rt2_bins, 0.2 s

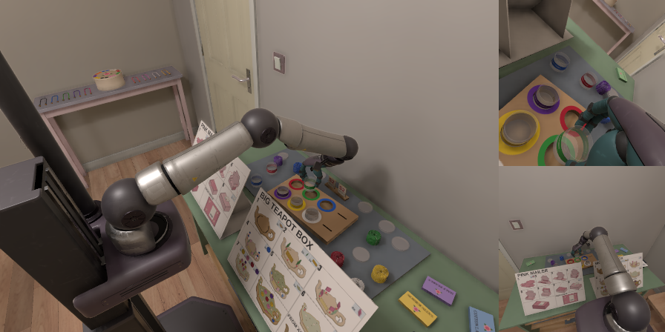R 675 70 99, 0 0 -100, -14 99 0, 42, tips 15 17 124, 24 74 125, 6 74 125, -10 43 56, -22 42 51. Base. Camera 113 -509 816, 36 70 -62, 86 -50 -7

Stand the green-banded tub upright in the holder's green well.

0 129 127 120 128 128 128 182 128 128 128 128 128 128 128 128 128 128 128 128 128 128 128 128 128 128
